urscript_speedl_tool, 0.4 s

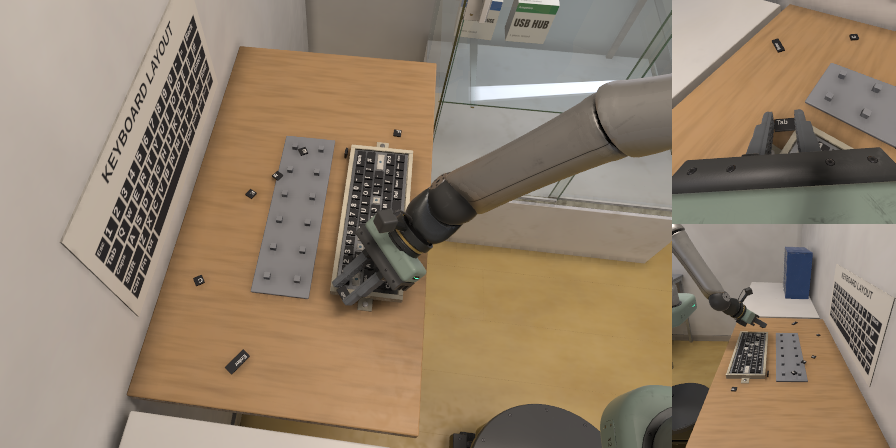R 11 751 306, -70 60 -39, -48 0 87, 24. Base. Camera 1652, -1 87 49, 100 1 0

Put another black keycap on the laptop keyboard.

speedl(in_tool([-0.021, 0.022, -0.029, -0.55, 0.00, 0.40]), a=5)
rq_move(255)
set_base([0.000, 0.000, 0.000])
